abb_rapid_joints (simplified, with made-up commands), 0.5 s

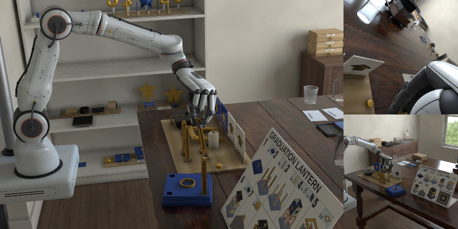R joints -12 15 99 -69 73 53, 649 -34 169, -13 -24 -96, 72 -69 8, 9, tips 21 45 176, 34 75 178, 9 76 178, -14 60 80, -31 59 73. Torso joints 531. Base. Camera 405 -1478 778, 9 93 -37, 99 -12 -4
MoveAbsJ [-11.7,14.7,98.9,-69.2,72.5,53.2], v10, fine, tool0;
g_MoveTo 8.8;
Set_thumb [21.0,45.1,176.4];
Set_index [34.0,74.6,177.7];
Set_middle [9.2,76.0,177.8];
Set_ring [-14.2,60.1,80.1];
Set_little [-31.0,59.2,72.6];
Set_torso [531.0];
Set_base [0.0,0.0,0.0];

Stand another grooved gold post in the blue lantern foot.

MoveAbsJ [-4.1,-2.5,121.7,-74.8,51.5,78.0], v200, fine, tool0;
g_MoveTo 0.0;
Set_thumb [22.4,58.6,173.2];
Set_index [31.9,67.8,175.3];
Set_middle [8.1,68.3,174.5];
Set_ring [-14.4,60.4,79.7];
Set_little [-30.2,58.9,73.4];
